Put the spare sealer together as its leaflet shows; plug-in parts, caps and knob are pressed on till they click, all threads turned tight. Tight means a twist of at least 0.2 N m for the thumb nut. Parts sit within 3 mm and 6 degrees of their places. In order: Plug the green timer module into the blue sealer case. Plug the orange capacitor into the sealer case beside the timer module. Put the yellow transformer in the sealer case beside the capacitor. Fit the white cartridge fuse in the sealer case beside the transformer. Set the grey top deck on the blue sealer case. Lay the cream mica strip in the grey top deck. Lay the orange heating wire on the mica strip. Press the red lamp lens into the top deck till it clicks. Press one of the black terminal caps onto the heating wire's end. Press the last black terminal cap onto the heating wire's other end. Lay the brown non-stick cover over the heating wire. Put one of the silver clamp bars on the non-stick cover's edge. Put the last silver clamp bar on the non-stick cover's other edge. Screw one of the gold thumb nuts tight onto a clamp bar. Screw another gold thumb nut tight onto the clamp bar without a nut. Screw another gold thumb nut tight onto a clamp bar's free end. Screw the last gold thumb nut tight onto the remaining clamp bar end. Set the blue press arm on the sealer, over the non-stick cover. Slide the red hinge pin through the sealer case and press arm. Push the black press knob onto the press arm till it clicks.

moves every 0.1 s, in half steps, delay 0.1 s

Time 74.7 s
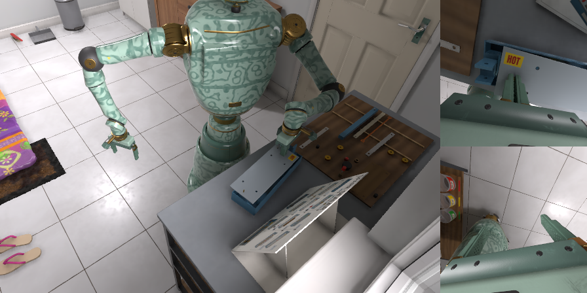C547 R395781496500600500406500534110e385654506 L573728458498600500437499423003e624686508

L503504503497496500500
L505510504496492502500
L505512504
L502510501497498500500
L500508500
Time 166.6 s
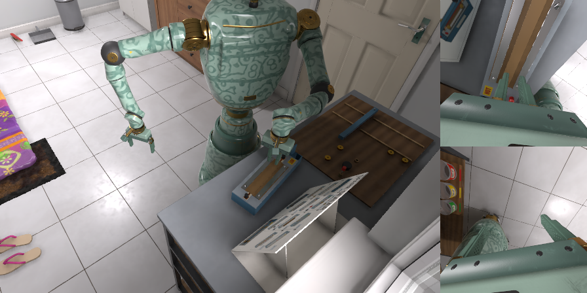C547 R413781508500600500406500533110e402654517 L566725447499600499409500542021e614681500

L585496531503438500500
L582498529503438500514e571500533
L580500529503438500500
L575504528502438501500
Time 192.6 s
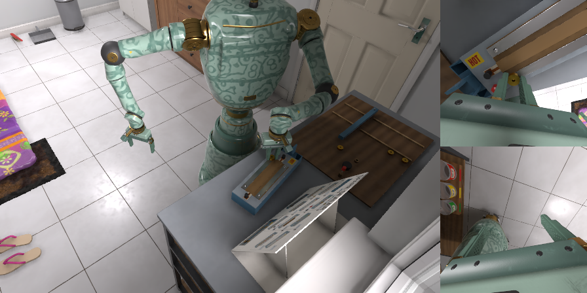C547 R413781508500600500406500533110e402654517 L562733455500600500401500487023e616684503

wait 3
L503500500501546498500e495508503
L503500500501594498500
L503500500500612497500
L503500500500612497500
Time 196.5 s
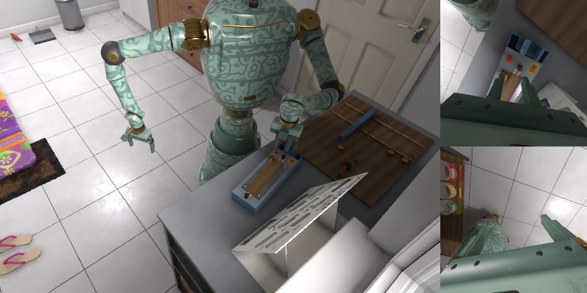C547 R413781508500600500406500533110e402654517 L574719460500600500593500464035e626682506

L568490525502436501500e566478526
L565496525503436500500e560480528
L559500523501438498500
L556502520500438500500
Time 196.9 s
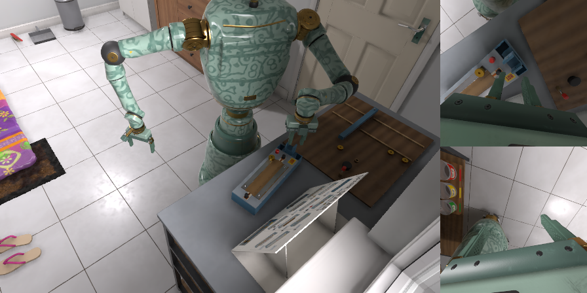C547 R413781508500600500406500533110e402654517 L587718465501600500599499511035e639678512

L557502519500438500500
L556504520502438501500
L552504519502438501500
L552506519500438500500e535494536
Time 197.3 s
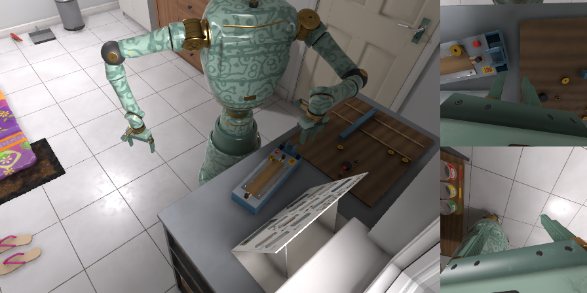C547 R413781508500600500406500533110e402654517 L599719469500600501583500555035e649675520

L550508518500440500500
L552510519502438501500
L554510519500438500500
L554510519500440500500
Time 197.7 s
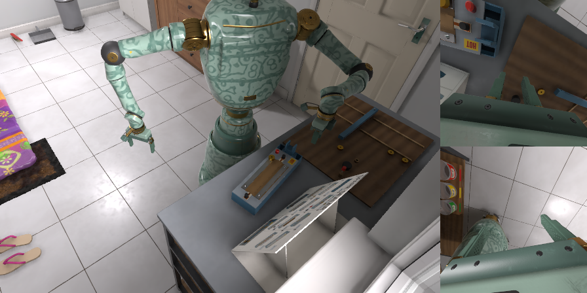C547 R413781508500600500406500533110e402654517 L610721473500600500550500587035e656673528

L553512520500438500500
L556514520502438501500
L559516523502438501500
L560518521500438500500
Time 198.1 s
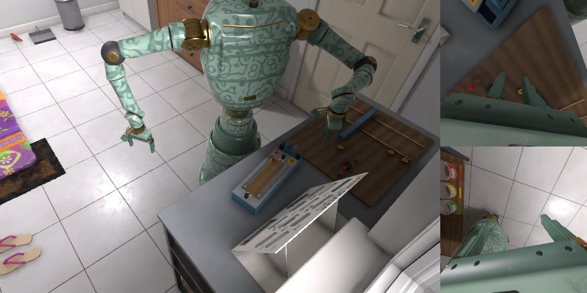C547 R413781508500600500406500533110e402654517 L623724477499600501505499600035e662671537

L565524522501440498500
L568528525500442500500
L568532525500450500500
L566536523500462500500
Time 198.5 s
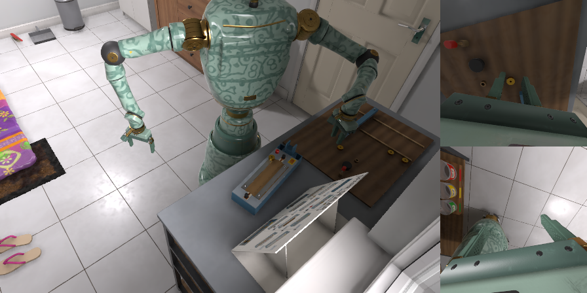C547 R413781508500600500406500533110e402654517 L637730482500600501463499593035e666669548

L550538518500480500500
L530534511500494500500
L513520506
hold
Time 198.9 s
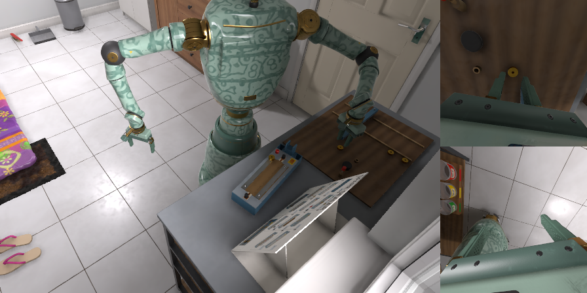C547 R413781508500600500406500533110e402654517 L644737485499600501454499589035e667669552

L500500500
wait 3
L497500500
hold
hold
L500500500
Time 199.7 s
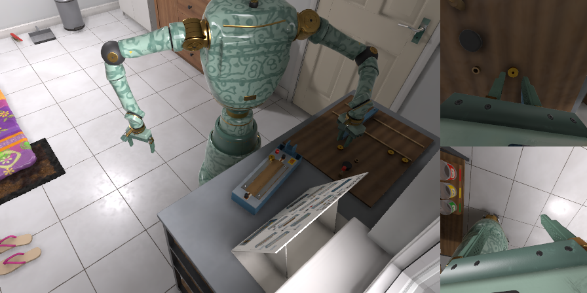C547 R413781508500600500406500533110e402654517 L644737485500600501454499589035e667669552

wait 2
L501510498
L500522497
L498532499
L500534500
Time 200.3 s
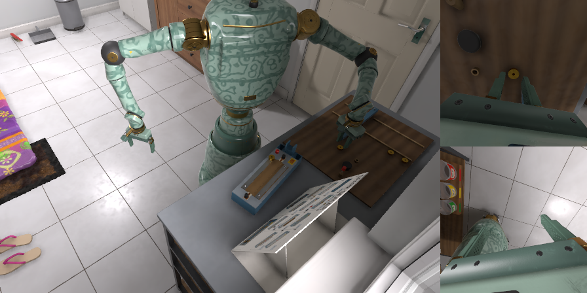C547 R413781508500600500406500533110e402654517 L644740485499600501454499589035e666671551

L500528500
L502518501
hold
hold
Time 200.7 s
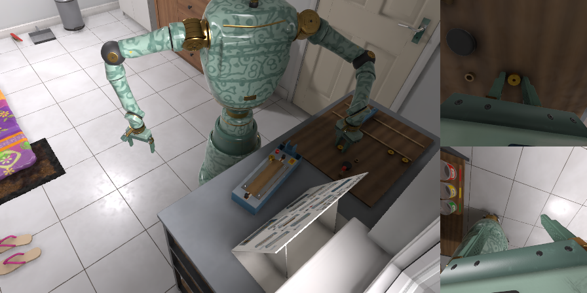C547 R413781508500600500406500533110e402654517 L644746485499600501454499589035e665673551

hold
L500500500500500500465
hold
hold
hold
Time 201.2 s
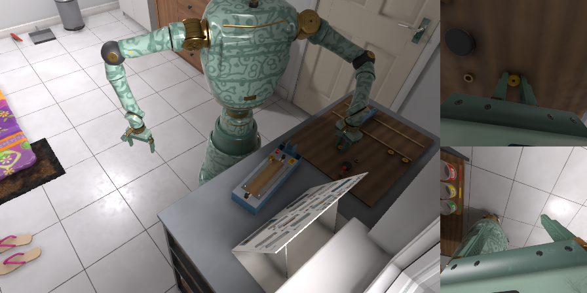C547 R413781508500600500406500533110e402654517 L644746485499600501454499589023e665673551

hold
hold
L500488500
L497474500500498500500
L487462494500494500500
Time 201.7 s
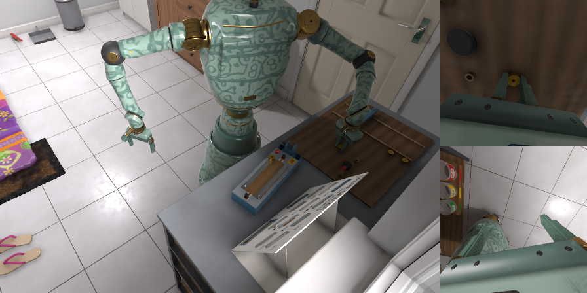C547 R413781508500600500406500533110e402654517 L644743485499600501454499589023e666672551

L473456486501488498500
L457458477500474500500
L447464470500458500500
L441470467500446500500
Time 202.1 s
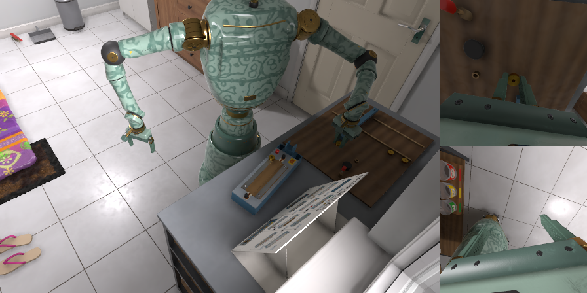C547 R413781508500600500406500533110e402654517 L636735480500600501438499578023e664671545

L441472467500438500500
L444476470500436500500
L448480472500438500500
L450484472499438502500
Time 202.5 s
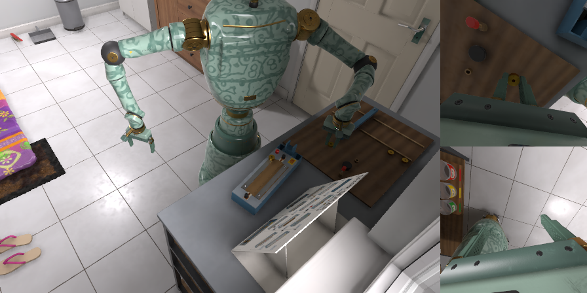C547 R413781508500600500406500533110e402654517 L624730473501600501409500542023e660671534

L452484473499436502500e476504460
L453486475500436500500
L453486475500436500500
L453488475499436502500
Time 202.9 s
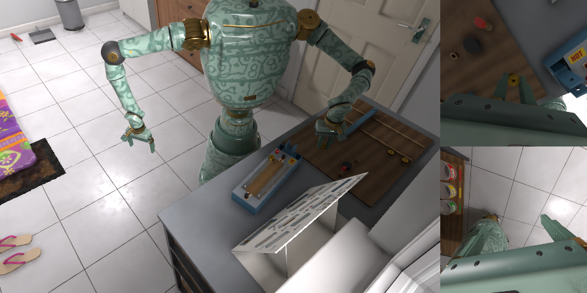C547 R413781508500600500406500533110e402654517 L614727467500600501400500496023e655671525

L452488473499436502500
L452488473500436500500
L452490473500436500500
L451492475499436502500
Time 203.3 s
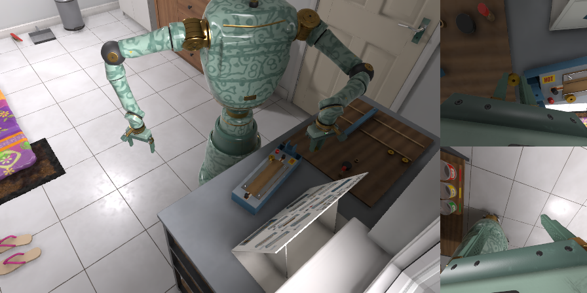C547 R413781508500600500406500533110e402654517 L603725461500600502413501450023e649669516

L451492475497436500500
L449490471498436499500
L446492468500438500500
L439496468499440502500e451496459
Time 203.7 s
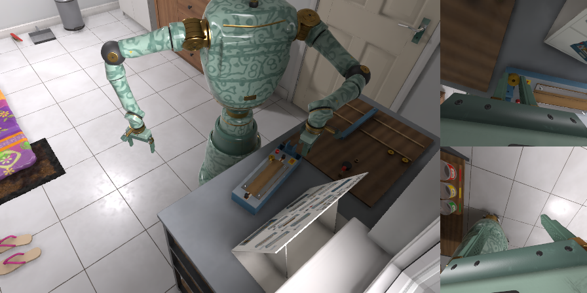C547 R413781508500600500406500533110e402654517 L592723455501600501446502416023e641666507

L436498465499440502500e445498460
L436502465499450502500e441498462
L440508469497462500500e441500467
L452518476498478499500
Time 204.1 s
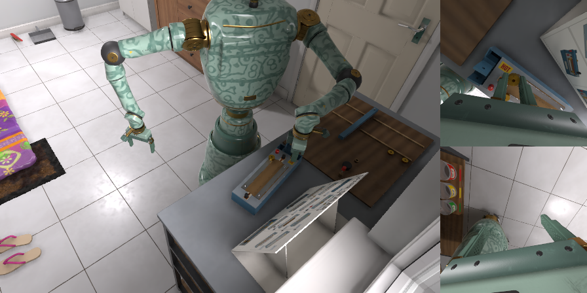C547 R413781508500600500406500533110e402654517 L578724447500600501482501402023e628666499

L470524483
L486520491
L497508497
hold
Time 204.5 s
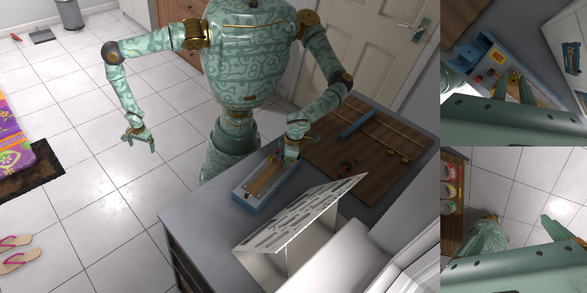C547 R413781508500600500406500533110e402654517 L574728445501600501485501401023e623667497

L500500503
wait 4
L502498501
hold
hold
hold
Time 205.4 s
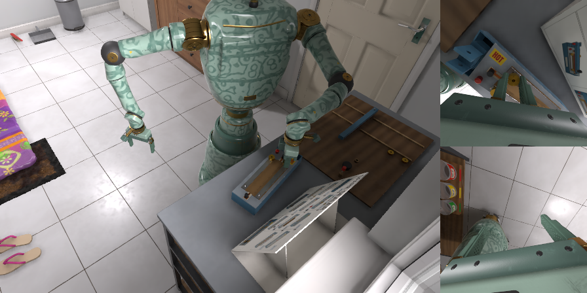C547 R413781508500600500406500533110e402654517 L574728445501600501484501401023e623667497

L500504503
L500510503
L499510502
L500508500499498502500
L502508501
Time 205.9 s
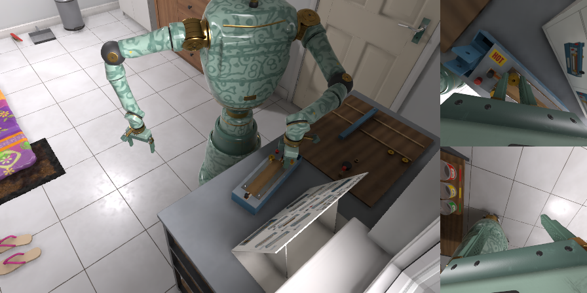C547 R413781508500600500406500533110e402654517 L574730445501600501484501401023e623669497

L503506503
L502506501
L500508500
hold
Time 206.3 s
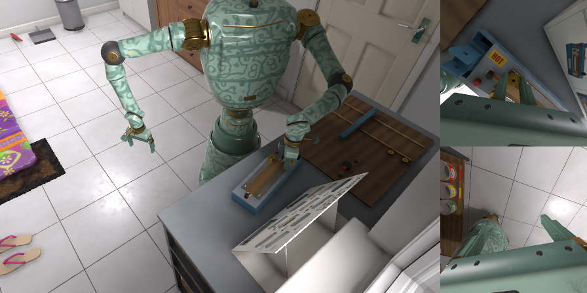C547 R413781508500600500406500533110e402654517 L574732445500600500485500401023e623670498

L502502501
hold
hold
L502502501500548500500
L502502501501596498500
